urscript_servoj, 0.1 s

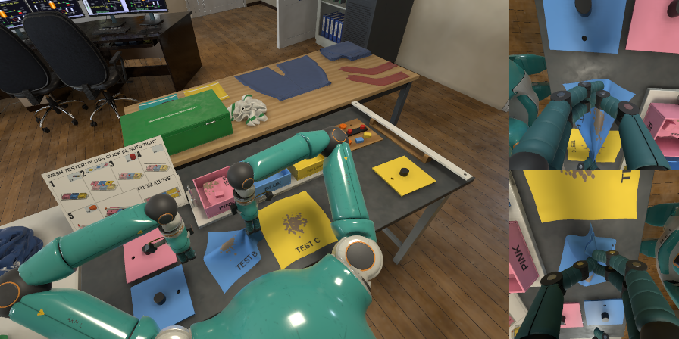R joints 137 57 -69 123 118 -93 -81, 350 -50 141, -1 1 -100, -100 0 1, 0, tips 0 -4 142, 12 5 144, -12 4 144. L joints 143 79 -79 133 -58 90 85, 346 152 142, 0 0 -100, 100 1 0, 0, tips 0 -8 138, 12 6 143, -12 6 143. Torso joints 335. Base. Camera -85 67 850, 66 -24 -71, -42 -90 -9
servoj([2.3845, 0.9883, -1.2062, 2.1452, 2.0566, -1.6203, -1.4174]) # right
rq_move(255) # right
set_thumb([0.000, -0.004, 0.142]) # right
set_index([0.012, 0.005, 0.144]) # right
set_middle([-0.012, 0.004, 0.144]) # right
servoj([2.4989, 1.3791, -1.3803, 2.3159, -1.0095, 1.5645, 1.4893]) # left
rq_move(255) # left
set_thumb([0.000, -0.008, 0.138]) # left
set_index([0.012, 0.006, 0.143]) # left
set_middle([-0.012, 0.006, 0.143]) # left
set_torso([0.335])
set_base([0.000, 0.000, 0.0000])

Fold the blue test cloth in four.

servoj([2.3868, 0.9885, -1.2041, 2.1428, 2.0600, -1.6238, -1.4176]) # right
set_thumb([0.000, 0.023, 0.123]) # right
set_index([0.012, -0.018, 0.132]) # right
set_middle([-0.012, -0.018, 0.131]) # right
servoj([2.5000, 1.3778, -1.3791, 2.3122, -1.0063, 1.5678, 1.4876]) # left
set_thumb([0.000, 0.006, 0.145]) # left
set_index([0.012, -0.005, 0.148]) # left
set_middle([-0.012, -0.006, 0.148]) # left
